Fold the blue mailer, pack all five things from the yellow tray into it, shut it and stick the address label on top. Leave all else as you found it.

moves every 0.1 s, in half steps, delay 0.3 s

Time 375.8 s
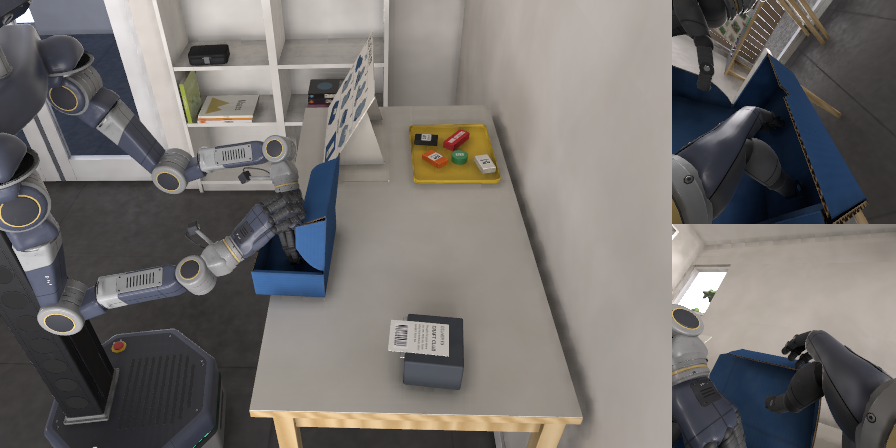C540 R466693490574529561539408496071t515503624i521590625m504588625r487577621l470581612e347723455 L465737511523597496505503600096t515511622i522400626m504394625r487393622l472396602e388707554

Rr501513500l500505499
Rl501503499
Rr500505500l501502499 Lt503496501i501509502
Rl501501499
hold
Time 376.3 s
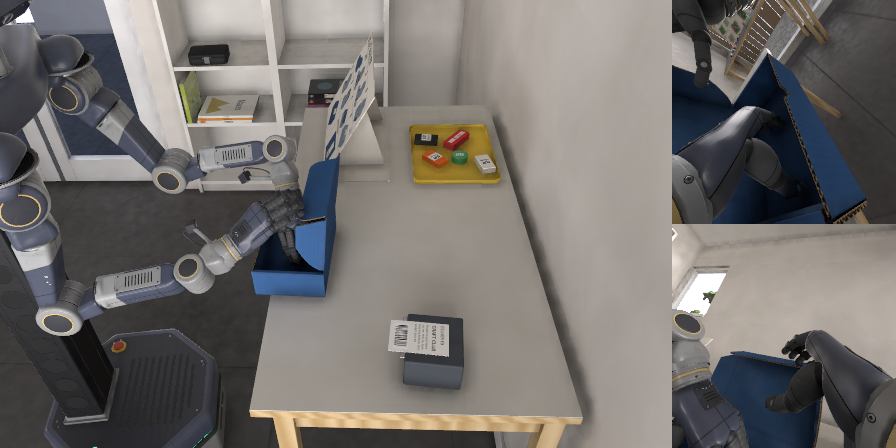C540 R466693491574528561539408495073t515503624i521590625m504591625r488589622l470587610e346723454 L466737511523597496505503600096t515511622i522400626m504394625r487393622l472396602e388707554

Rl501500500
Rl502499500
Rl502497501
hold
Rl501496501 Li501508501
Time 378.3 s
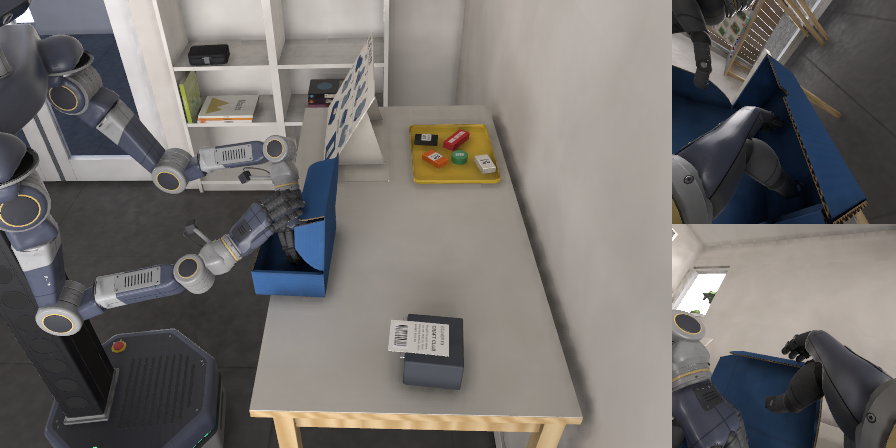C540 R466693491574528561539408495073t515503624i521590625m504591625r488592622l474585610e346723454 L465737511523597496506503600096t515512622i521400626m504394625r487393622l472396602e388707554

R453498476481490505500i500507499r500508500l499512496 L494396511497498505500t499490500i500506499m500513501r500510499l501509504
R478502481473486507500i500504499l497509497 L498422521492496503500t499492500i500509499m500512500r500511500l500507503
R494506487467486508500l497506498 L504450532488494502500t500493500i500511500m500512500r500513500l500513502
R498506490465486510500l497504498 L507474541484492503500t500492500i500512500m500512500r500512500l500513501
R498506490467486510500 L506488546482492501500t500492500i500512500m500512500r500512500l500510499
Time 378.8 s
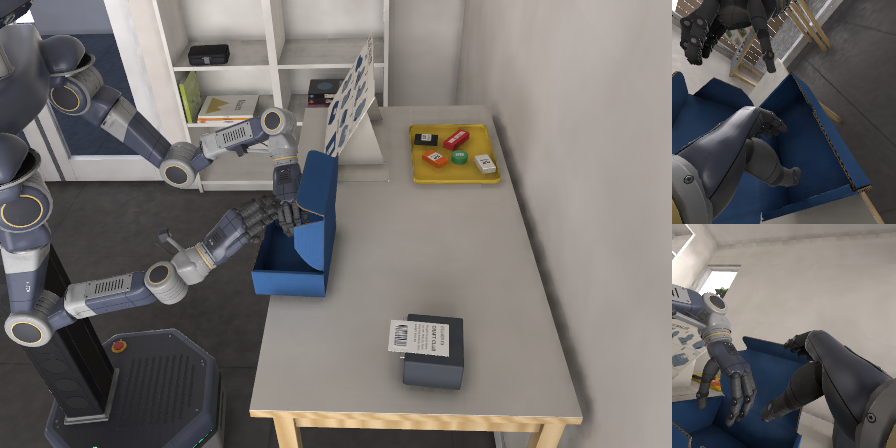C540 R452693484570537561542410507096t515488623i521605625m504606625r488606622l475599605e334721446 L465717514519598495504505600061t515489624i521415626m504412625r487408621l473407608e393703554

R498506486467486510500l499502499 L506492546482492501500t500491500i500506500m500511500r500512500l500509499
R496506489467486510500 L506492546482490501500t500493500i500504500m500505500r500507500l500504500
R496506489465486510500 L508494545480490500500t500497500m500503500r500505500l500505500
R496506490465486510500 L506494546480492500500t500501500r500503500l500504500
R496506490467486510500 L508494545480492502500t501488497i500507498m500505499
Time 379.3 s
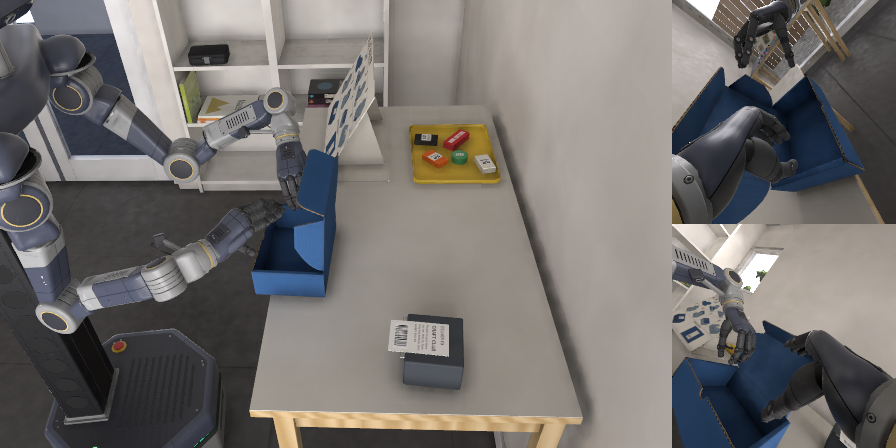C540 R452696480558561554546421540096t515488623i521606624m504606625r488607622l472603603e346723455 L467712525518596481497520598031t515477624i521431626m504431625r487428622l473426609e394702558

R496506490467486510500 L510494545480490502500t500498500i500501500m500501500
R496508490467486510500 L514496544480488500500i500499500
R499508496467484510500 L520498545478488500500
R503512506467484510500 L530500545476486502500
R507518519467484508500 L541500546474484503500
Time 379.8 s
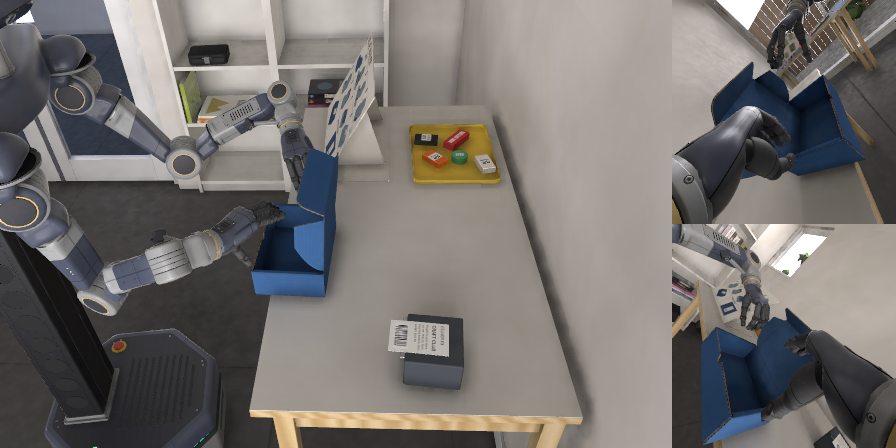C540 R451699477545581538546442568096t515488623i521606624m504606625r488607622l472604602e365721465 L470710537521591464488539591021t515470624i521435625m504434625r487432621l473430609e393703563

R512526534467482508500 L546502545472482503500
R516530546469480509500 L550504544470480503500
R519532551471480509500 L552506544468480502500
R522534553471480507500 L548504540472480501500
R519538549473482507500 L528502523484488501500
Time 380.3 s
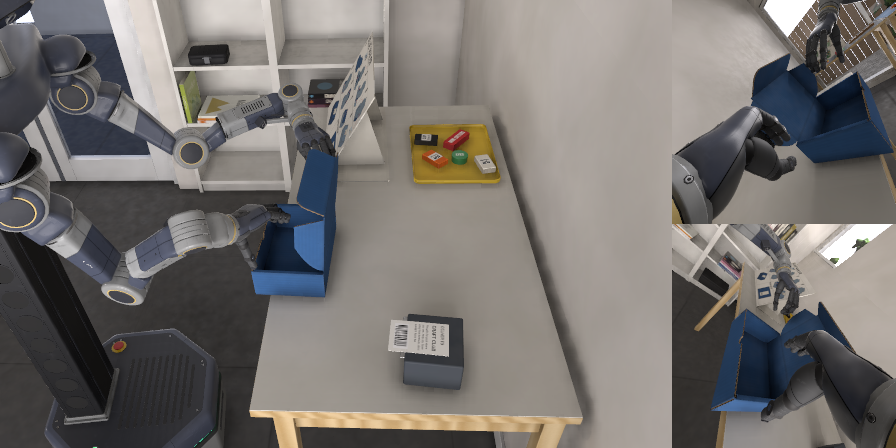C540 R453705481533593517537471588096t515488623i521606624m504606625r488607622l472604602e378717467 L481710549525580446474559576025t515473624i521433625m504433625r487432621l473430609e396699568

R516542544477484506500
R511554529484490503500
R508566513492496501500e480510502
R507574503 L498498498
R506574501
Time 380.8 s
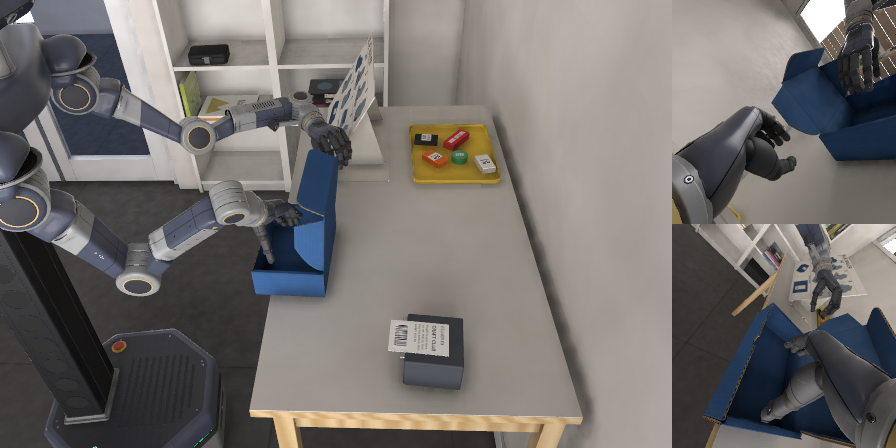C540 R459716494525597498522496597096t515488623i521606624m504606625r488607622l472604602e384713470 L490711556531570436466571562025t515473624i521433625m504433625r487432621l473430609e400693573

R504564499502500498500
R500552500
R500540498
R498530498
R497526496 L498500498
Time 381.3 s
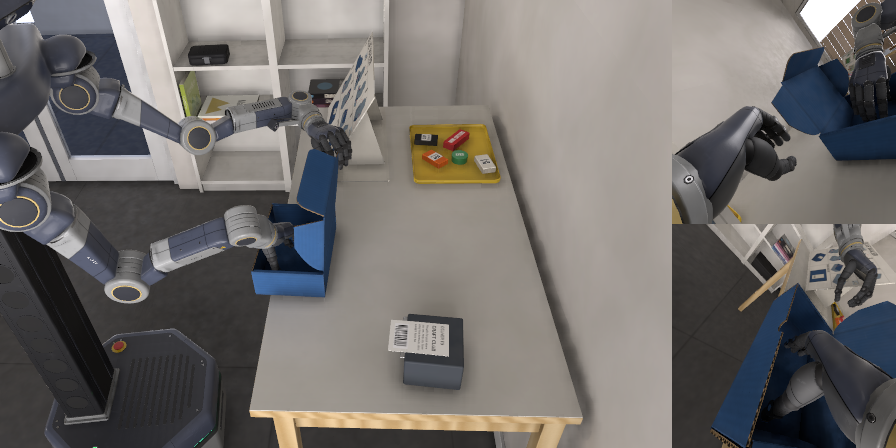C540 R461735495524597496521498598096t515488623i521606624m504606625r488607622l472604602e378717469 L490711556531571436466571562025t515473624i521433625m504433625r487432621l473430609e400693573

R499526496m501500500
Rt503502501
Rt503503501
Ri502500500
Rt503504502m501500501
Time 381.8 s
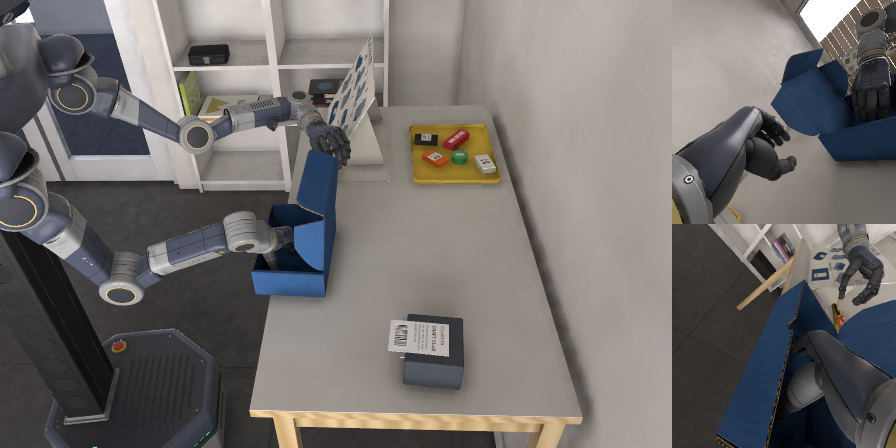C540 R460737495526596497522498598096t513486622i520606624m503606625r488607622l472604602e376717468 L489710555531571436466571562025t515473624i521433625m504433625r487432621l473430609e400693573

Rt504505502 L502500498
Ri502500500 L504502497
Rt504505502
L502500500
Rt504506502
hold
